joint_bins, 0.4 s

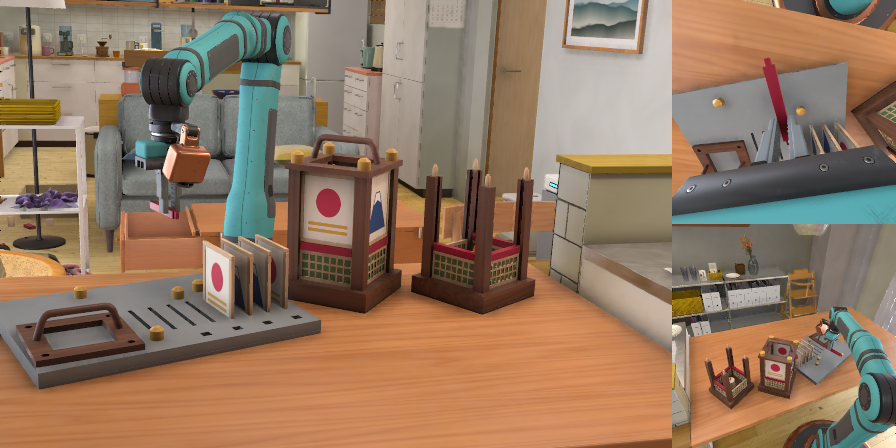R joints 40 -18 120 0 78 -49, 374 -265 178, 0 -1 -100, -15 99 -1, 12. Camera 1846 -696 519, -86 45 -24, 46 89 3

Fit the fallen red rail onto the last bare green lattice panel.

97 118 110 129 155 120 1
